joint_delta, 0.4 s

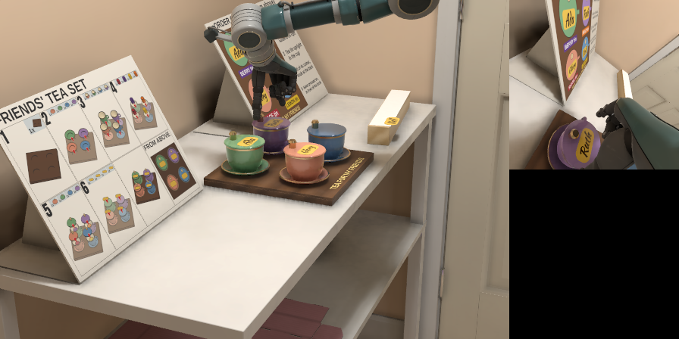R joints 47 3 -36 37 -5 -95 116, 624 -192 898, -1 0 -100, -11 -99 0, 67, tips 15 -9 124, 15 103 125, 7 44 74, -10 40 66, -22 39 60. Torso joints 894. Base. Camera -64 1401 1433, 39 -85 -36, -91 -41 -2

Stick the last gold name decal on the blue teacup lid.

R423578531693524438474476t500518501i500484501m500500500r500500500l500500500 B500500500
